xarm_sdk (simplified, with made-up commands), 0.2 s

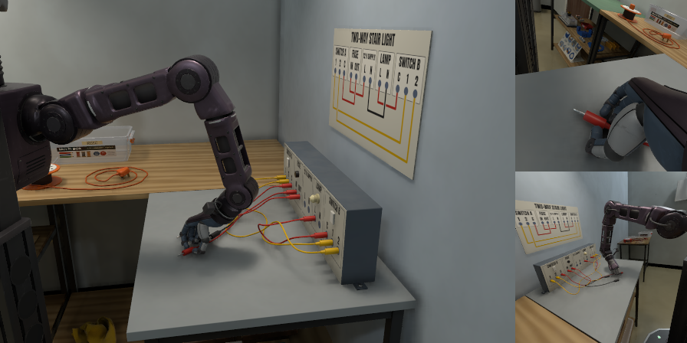R 73 -431 802, -30 22 -93, 58 81 0, 9, tips 14 24 91, 15 54 92, 6 36 62, -9 33 56, -18 33 50. Base. Camera -782 -731 1309, 93 15 -32, 16 -99 0
arm.set_servo_cartesian([73.4, -430.6, 802.2, 179.9, -21.9, 144.4])
arm.set_gripper_position(93)
arm.move_thumb(14.4, 24.0, 90.9)
arm.move_index(14.5, 54.5, 92.3)
arm.move_middle(5.7, 36.4, 62.1)
arm.move_ring(-8.6, 33.5, 55.8)
arm.move_little(-18.0, 32.8, 49.9)
base.move(0.0, 0.0, 0.0)

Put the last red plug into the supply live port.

arm.set_servo_cartesian([73.0, -431.0, 799.4, 180.0, -21.8, 144.3])
arm.set_gripper_position(36)
arm.move_thumb(15.0, 27.1, 90.8)
arm.move_index(15.5, 48.6, 92.2)
arm.move_middle(5.7, 36.4, 62.2)
arm.move_ring(-8.6, 33.4, 55.8)
arm.move_little(-17.4, 32.9, 49.1)
base.move(0.1, -0.1, 0.0)
